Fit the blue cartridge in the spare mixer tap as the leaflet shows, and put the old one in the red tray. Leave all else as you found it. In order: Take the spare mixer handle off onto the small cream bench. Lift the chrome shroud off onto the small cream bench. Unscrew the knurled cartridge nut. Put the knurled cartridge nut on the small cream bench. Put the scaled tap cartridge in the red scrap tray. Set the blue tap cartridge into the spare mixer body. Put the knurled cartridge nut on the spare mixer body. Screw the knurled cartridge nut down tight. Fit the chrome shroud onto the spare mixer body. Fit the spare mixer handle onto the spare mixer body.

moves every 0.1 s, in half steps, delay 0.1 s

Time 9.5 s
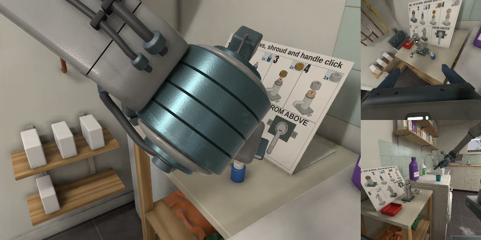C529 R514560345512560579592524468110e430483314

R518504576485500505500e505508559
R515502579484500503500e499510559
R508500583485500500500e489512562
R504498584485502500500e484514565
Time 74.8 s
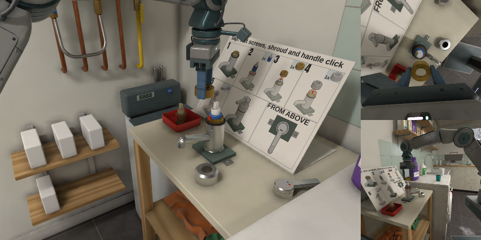C529 R518574414500600500470500405049e446508364

R521542494500494500500e512516511
R508550498
R500546500
R500534500
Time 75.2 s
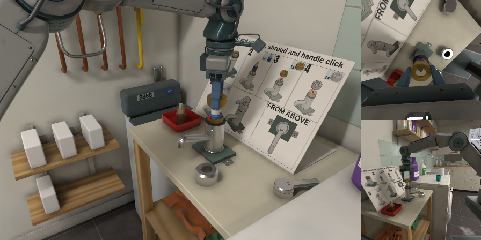C529 R524583413500600499475499403049e450512367

R500516500
R498504501
hold
hold
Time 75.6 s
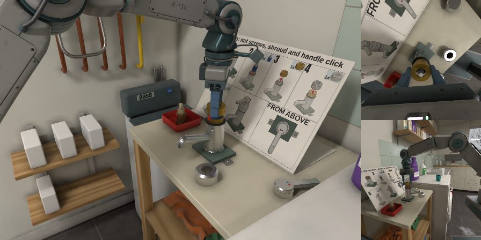C529 R524586413500600500474500403049e450513367

hold
R499500498
R499502498502500499500
R499506498
R498508501
R498510501
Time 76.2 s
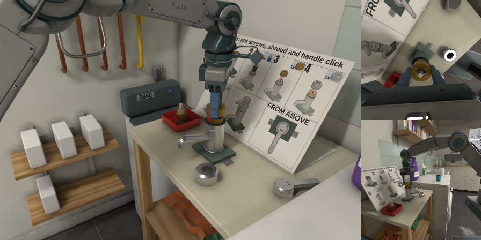C529 R524587413500600500474500403049e450512367

R500510500
R500510500
R500512500
R500510500
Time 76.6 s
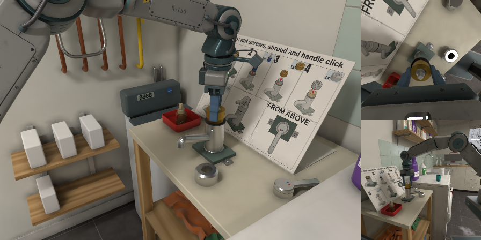C529 R524590413500600500474500403049e450513367

R499508498
R499508498
R500500500
hold
hold
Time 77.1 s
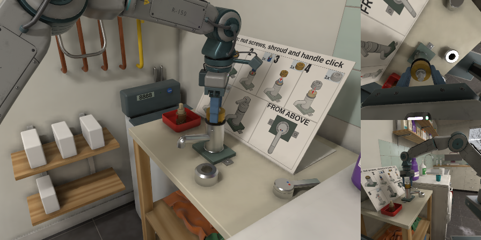C529 R524590413500600500474500403049e450513367

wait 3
R499500498500544500500
R499502498500588500500
R499502498501606502500
R499502498501606502500e484516524
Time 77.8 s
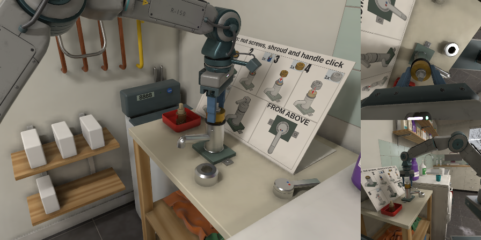C529 R524590413501600500438501422049e449514369

R499502498499606502500
R500502500499608502500
R500502500499608502500
R500502500499606502500e488522524
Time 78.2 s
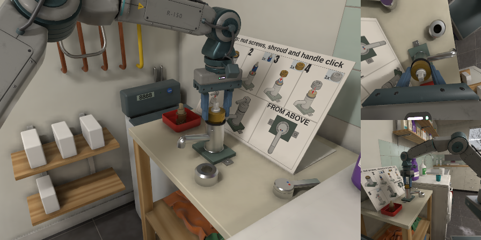C529 R524590413501600500401501490049e445517374

R501502498501606502500
R501502498501606502500
R501502498501606502500e493520519
R501502498501608502500
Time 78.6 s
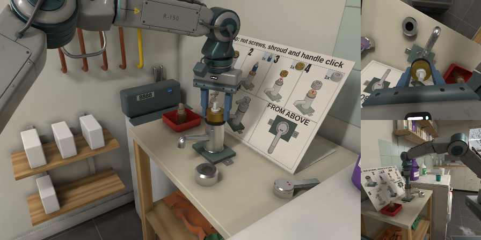C529 R524590413501600500422501563049e443521378

R501502498501608502500
R501502498501606504500e495524518
R501502498501606504500
R503502497501606502500
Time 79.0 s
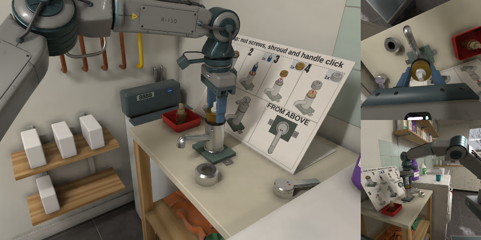C529 R524591413500600499491501600049e441526382

R503502497502608499500e493522517
R503502497500608500500
R503502497500606500500
R503502495500606500500e494520514
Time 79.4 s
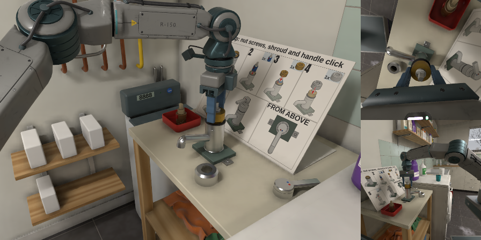C529 R524591413500600500557501582049e440529384

R503502495500608500500
R503502495500608500500
R503502495500606500500e497522511
R503502495501600502500
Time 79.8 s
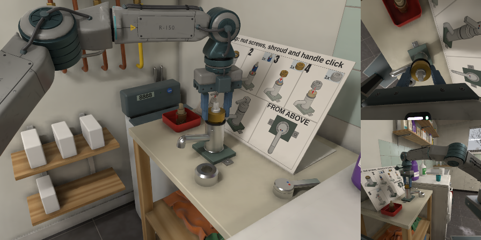C529 R524591413500600500600500508049e439534388

R503502495501564502500
hold
hold
hold
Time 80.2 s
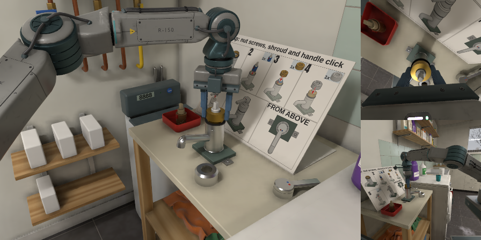C529 R524591413500600500596500470049e439536388

R501500496500500500510
R501500496500492500509
R501500498500454500500e503496497
R500500500500414500500
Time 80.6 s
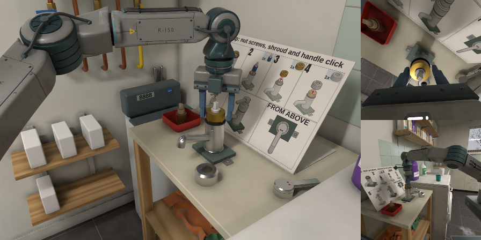C529 R524591412501600500596500472058e438535388

R501498502500394500500
R500498500500390500500e505482490
R498500501499390498500
R498502501499392498500
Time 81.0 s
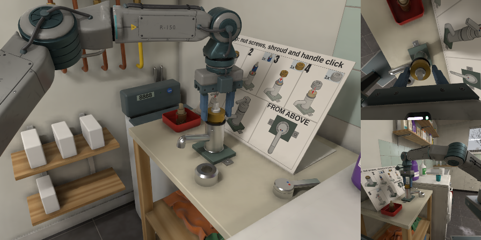C529 R524591412500600500586500551058e439531386

R498498501500392500500e506480486
R502498499500392500500
R502500499500390500500
R500500500499390498500e506482486
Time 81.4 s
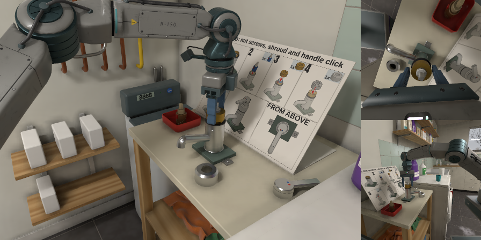C529 R524591413500600500532500595058e441528383

R500500500499392498500
R500500500499392498500
R499498498500390500500e510480484
R500500500500390500500
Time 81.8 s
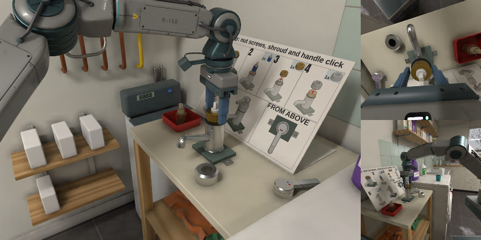C529 R524591413500600500453500588058e442523379

R500500500499392498500
R500498500499392498500e509484483
R498498501500392500500
R501502502500390500500
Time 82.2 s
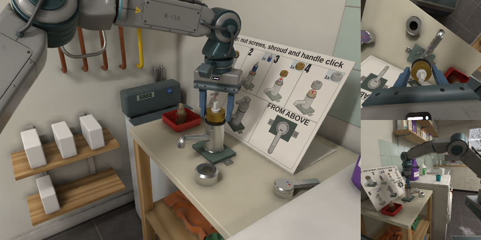C529 R524591413500600500404500527058e444519376

R502500499500390500500e511486482
R499498498499392498500
R498500501499392498500
R500500500502398499500
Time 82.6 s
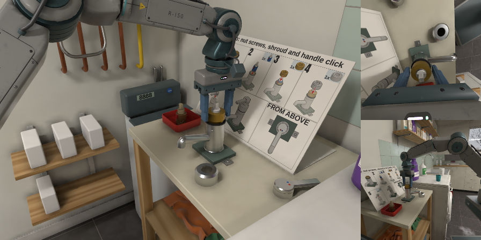C529 R524591413500600500414500448058e447516372

R500500500500436500500
R500500500500476500500
hold
R500500500500502500460
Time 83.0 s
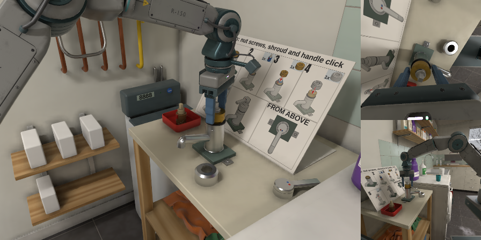C529 R524591413500600500449500414058e450514368

R500498500500502500460
R498500499500500500460
R498500499500500500490
R498500499500508500490e493504506
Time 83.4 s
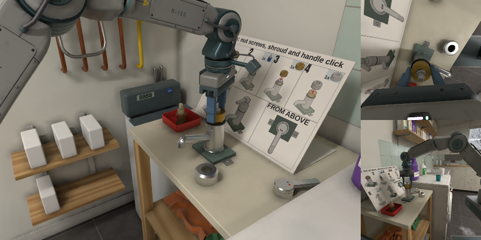C529 R524591413500600500449500414048e450514368

R498500499500544500490e489508514
R499500498500584500500
R499500498501604502500
R499500498501608502500e485516521
